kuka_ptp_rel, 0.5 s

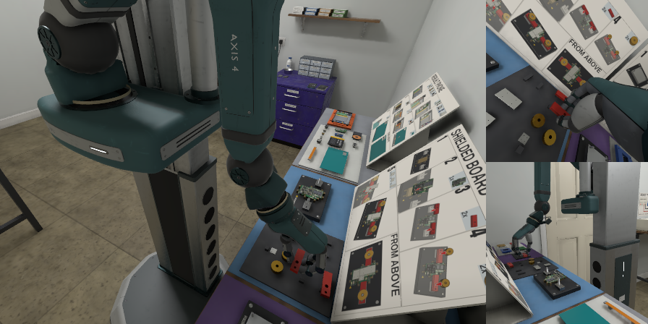R joints -90 47 128 -32 0, 46 454 54, 0 0 -100, 1 100 0, 11, tips 15 33 124, 20 59 125, 4 60 125. Torso joints 768. Base. Camera 340 462 483, -73 -35 -58, -46 89 4

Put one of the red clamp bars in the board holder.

PTP_REL {A1 -0.10, A2 -3.00, A3 4.42, A4 -1.42, A5 0.08}
GRIP(0.0)
